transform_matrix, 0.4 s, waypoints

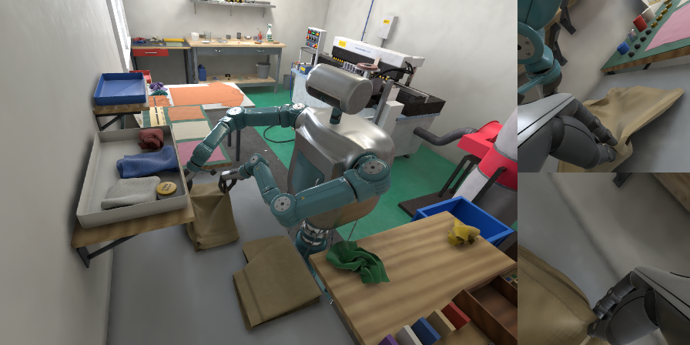R 629 -194 100, 9 -4 -100, 94 35 7, 1, tips 15 34 125, 22 51 126, 4 49 126. L 433 -187 99, 18 -8 -98, -90 39 -20, 0, tips 11 -40 125, 21 -49 125, 1 -50 126. Base. Camera 678 664 860, -35 -73 -59, -92 38 7
right matrix: -0.341 0.936 0.090 0.629 0.938 0.345 -0.036 -0.194 -0.065 0.072 -0.995 0.100; gripper: 0.001; thumb: 0.015 0.034 0.125; index: 0.022 0.051 0.126; middle: 0.004 0.049 0.126
left matrix: -0.400 -0.898 0.181 0.433 -0.916 0.392 -0.083 -0.187 0.004 -0.199 -0.980 0.099; gripper: 0.000; thumb: 0.011 -0.040 0.125; index: 0.021 -0.049 0.125; middle: 0.001 -0.050 0.126
base: 0.000 0.000 0.000

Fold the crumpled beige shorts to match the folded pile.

right matrix: -0.341 0.936 0.090 0.613 0.938 0.346 -0.037 -0.197 -0.065 0.072 -0.995 0.118; gripper: 0.000; thumb: 0.019 0.070 0.108; index: 0.018 0.029 0.114; middle: 0.005 0.037 0.119
left matrix: -0.400 -0.899 0.181 0.419 -0.916 0.391 -0.083 -0.181 0.004 -0.199 -0.980 0.117; thumb: 0.019 -0.074 0.108; index: 0.018 -0.027 0.114; middle: 0.005 -0.039 0.119
